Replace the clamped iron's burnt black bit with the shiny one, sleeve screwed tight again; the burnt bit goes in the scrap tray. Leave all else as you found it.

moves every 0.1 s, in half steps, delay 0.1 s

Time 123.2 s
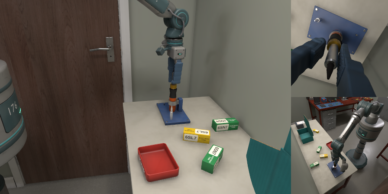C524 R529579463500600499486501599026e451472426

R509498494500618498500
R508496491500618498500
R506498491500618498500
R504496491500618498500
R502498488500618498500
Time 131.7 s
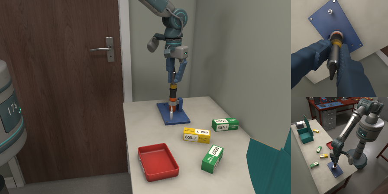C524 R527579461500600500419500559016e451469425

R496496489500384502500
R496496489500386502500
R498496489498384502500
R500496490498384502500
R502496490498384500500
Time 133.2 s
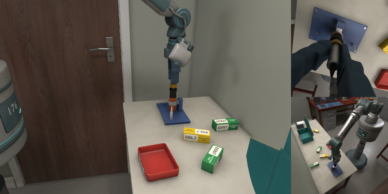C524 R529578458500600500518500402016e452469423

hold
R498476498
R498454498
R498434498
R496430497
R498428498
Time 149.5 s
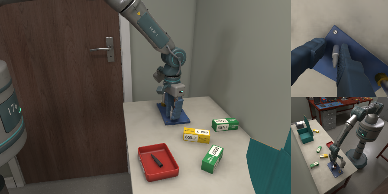C524 R525612444500600500452500588026e457485419

hold
R498498500500500500474
hold
hold
hold
hold
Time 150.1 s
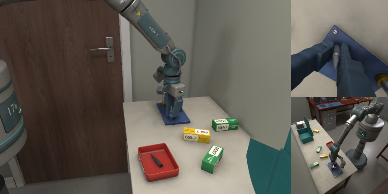C524 R525612444500600500452500588011e457485419

hold
R498492498
R498468498
R498436498
R498404500
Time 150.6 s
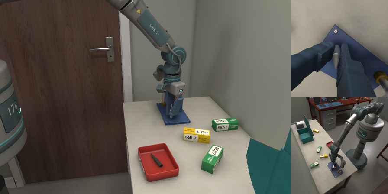C524 R526608444500600500452500588011e457483419

R498388500
R498378500500498500500
R498378498500496502500
R498378498500488502500
R500384502500482502500
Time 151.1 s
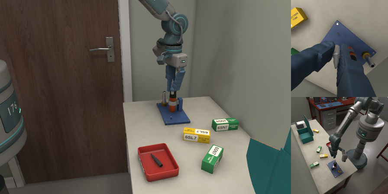C524 R525579444500600500450500587011e452462417

R500404518500478500500
R504432540500476500500
R507464565498472500500
R511490578500472500500
R508514561500480500500
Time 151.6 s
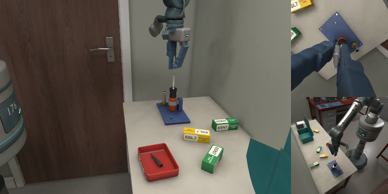C524 R527561454500600500432500574011e447454419

R503522533500488500500
R500516510
R498504502
hold
hold
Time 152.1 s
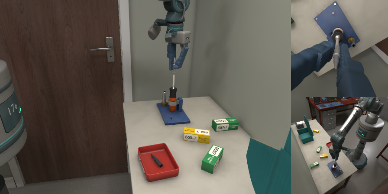C524 R528565461500600500427500568011e449462424

hold
R498502498
R498506500
R498510500
R498510498
R496510497
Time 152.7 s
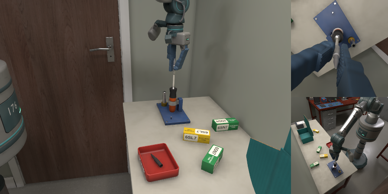C524 R528566461500600500427500568011e449463425

R496508497
R496510497
R498508498
R498508498
R498508500
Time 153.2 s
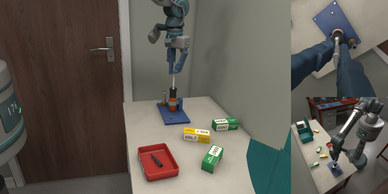C524 R528570461500600500427500568011e450464425

R496510499
R496510499
R498510500
R498510500
R496508499
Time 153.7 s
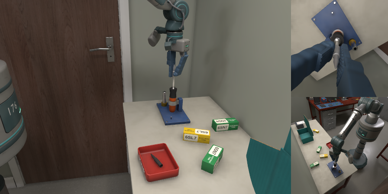C524 R528573461500600499427500568011e450466425

R496508499
hold
hold
hold
R498498500502500500519
hold
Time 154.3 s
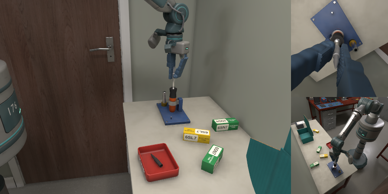C524 R528575461500600500427500568011e451467425

hold
R496498497
hold
hold
R496484499500498500500
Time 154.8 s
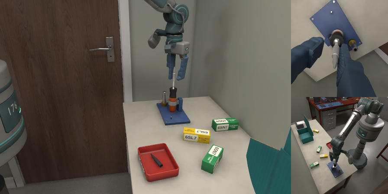C524 R528575461500600500427500568030e451467425

R493460503500494500500
R491432502500492500500
R492414500500488500500
R490418508500484500500
R481438523500482500500
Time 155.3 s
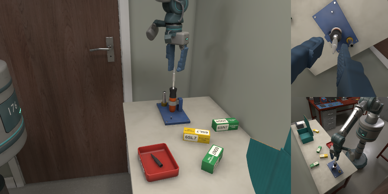C524 R527564462500600500423500564030e448460424

R473466542500478500500
R464490556500476500500
R464516558500474500500
R470544545500474500500
R481574525500476502500
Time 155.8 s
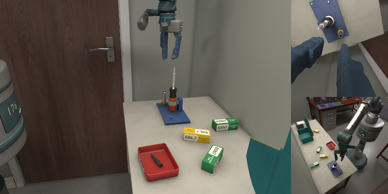C524 R520557473500600500412500547030e443456430

R490600508500480500500
R495614497500486500500
R495614495502492500500
R497598495
R498574498
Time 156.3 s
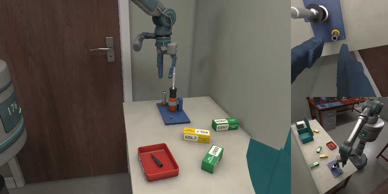C524 R518582477499600500406499533030e447471434

R498546498500500498500
R498518498
hold
hold
hold
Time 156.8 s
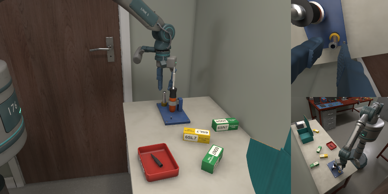C524 R518594477500600500405500532030e448479435

R498498498
hold
hold
hold
R497520495
R497542495
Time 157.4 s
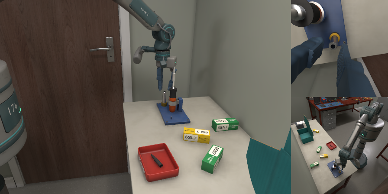C524 R518594477500600500405500532030e448479435

R499558496
R501554496
R501544494
R503530495
R503514496
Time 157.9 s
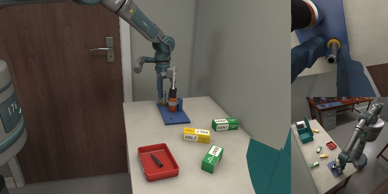C524 R518607476500600500405500532030e450490436

hold
hold
hold
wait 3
R496494497
hold
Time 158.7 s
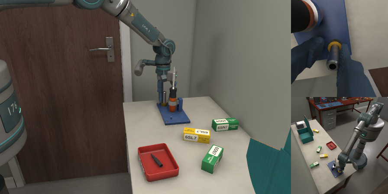C524 R519609476500600500405500532030e450492435

hold
hold
R498498498500500500470
hold
hold
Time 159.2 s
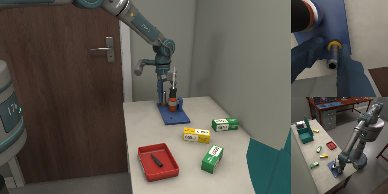C524 R519609476500600500405500532030e450492435

hold
hold
hold
R498490498
R498464498
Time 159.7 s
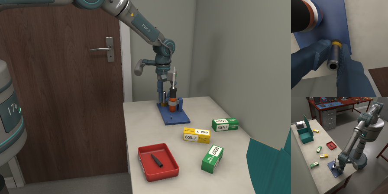C524 R519609476500600500405500532016e450492435

R498430498
R498392498
R496370497
R498360498500492500500
R499360496500480502500
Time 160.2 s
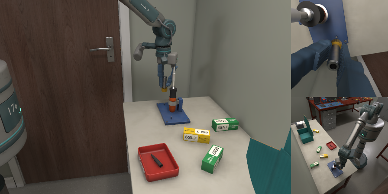C524 R519586476501600500405500532016e448476434

R499360494500456502500
R500366490500436502500
R506386479500424500500
R514414462498420500500
R529450437498416500500
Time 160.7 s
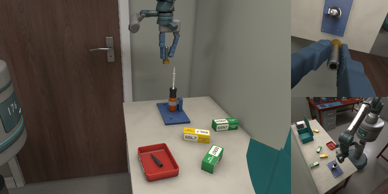C524 R520554473500600501401500483016e443455430

R541480419500414500500
R535508429500426502500
R521522455500444500500
R506520483498468498500
hold
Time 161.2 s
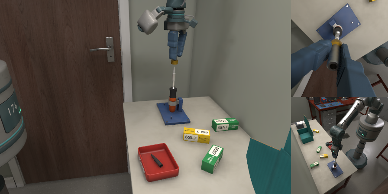C524 R528554458499600501430500428016e446454422

hold
R498494498500500500500
R498496498
hold
R496500497500498500500
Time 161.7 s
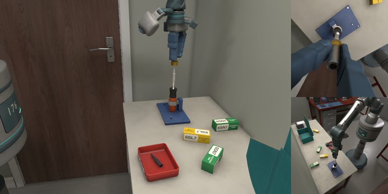C524 R528554458500600500432500427016e446454422

R498512498500482500500
R501526496500462500500
R501540496500448500500
R501548496500442500500
R501552496500438500500
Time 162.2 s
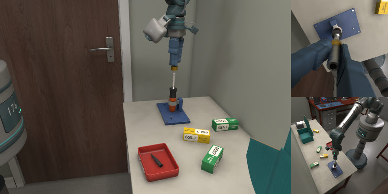C524 R528561458499600500456500410016e448458422

R501550496500438498500
R503550496500438498500
R501548496500440500500
R500542498500452500500
R500534498500468498500
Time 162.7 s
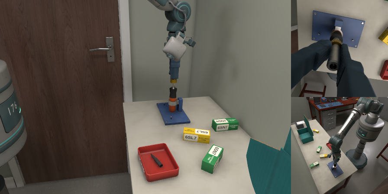C524 R529574458499600499509500400016e451466423

R498522498500484498500
R496514497
R496506497
hold
hold
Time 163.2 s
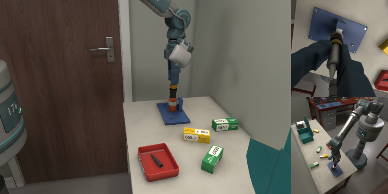C524 R529579458500600500519500402016e452470424

R496498497498506500500
R496498497498516500500
R495498497498542500500
R492498498500568500500
R490498498500594500500
R490498500500610500500
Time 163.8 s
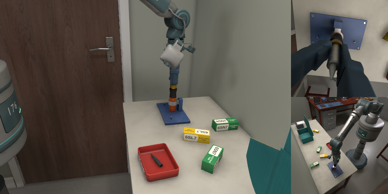C524 R529579458500600501491501400016e452469424

R489498502500620500500
R491498504500620502500
R491498504500620502500
R493498505500620500500
R495498505500620500500
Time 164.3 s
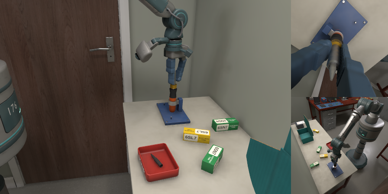C524 R527580459500600500410500457016e451468424

R497498505500620500500
R499498506500620500500
R501498504502620500500
R501498504502620500500
R504500503500620500500
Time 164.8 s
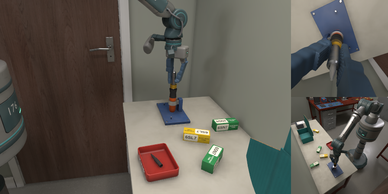C524 R527580461500600500419500559016e451470426

R504500501500620498500
R504500499500620498500
R505500497500622498500
R505500495500622498500
R506500493500620498500
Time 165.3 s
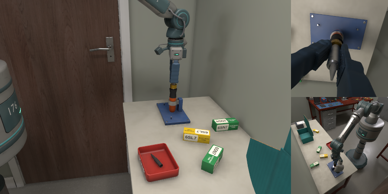C524 R529580462500600500514500599016e452473426

R504500493500620498500
R502500490498620498500
R500500490498620498500
R498500489498620498500
R498500489498620498500
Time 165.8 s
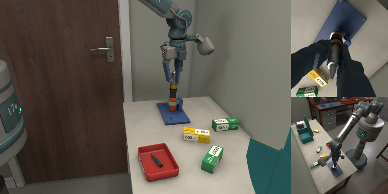C524 R531580461500600501594500534016e453474425

R496500489498620500500
R494500491498618500500
R494500491498606500500
R493500493498588500500
R495500495498552500500
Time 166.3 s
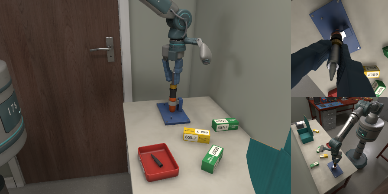C524 R531580459500600501577501436016e453472424

hold
R496500497
hold
R496500497498498500510
R498500498498490500500
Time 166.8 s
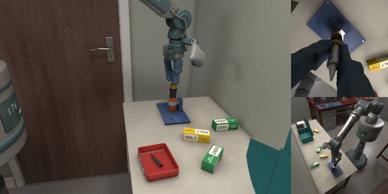C524 R530580458500600501560501420016e452471424

R498500498498478500500
R502496498500450500500
R506496501500422500500
R505496503500400500500
R503496507500388500500
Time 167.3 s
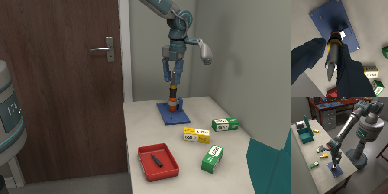C524 R531580459500600500588500452026e453473424

R500494510500382500500
R496496509500382500500
R494496509502382500500
R492496509502382500500
R491496506502382500500
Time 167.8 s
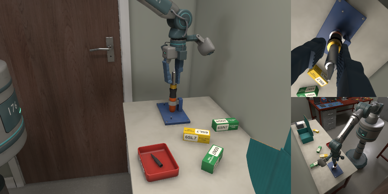C524 R531580461500600500585501552026e453475425

R489496506500382500500
R487496502502382500500
R486498499502382500500
R487498495502382500500
R487496495500382500500
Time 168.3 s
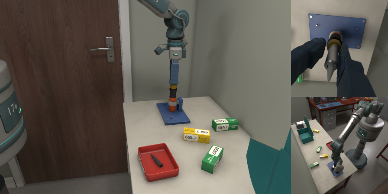C524 R529580463500600500496500600026e452473426

R487496493500382500500
R487496491500382502500
R490496490500382502500
R492496488500382500500
R495498487500382500500
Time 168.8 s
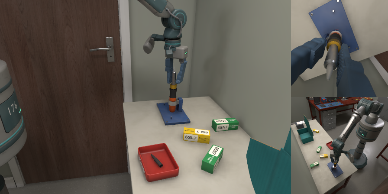C524 R526580461500600500411500545026e451469426

R495498485500382502500
R499498485500382502500
R501496486500380500500
R504496489500380500500
R506496491500382500500
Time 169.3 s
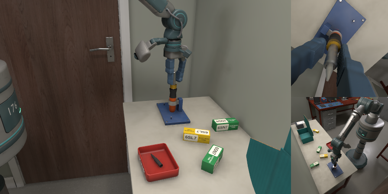C524 R527580458500600501418500443026e451467424

R508498491498382500500
R507498493498384500500
R507498497500396500500
R506498501500414500500
R502496502500450500500
